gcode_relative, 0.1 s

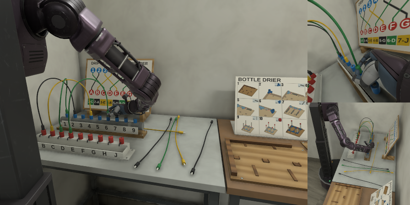R 463 -151 94, -22 85 -48, 96 29 7, 2, tips 16 29 90, 16 49 91, 5 38 53, -9 36 47, -18 35 43. Base. Camera -485 -382 420, 96 -1 -27, -1 -100 -1

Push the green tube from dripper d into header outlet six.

G91 G1 X0.2 Y-0.2 Z-1.1 A0.0 B0.0 C0.0 S0.0
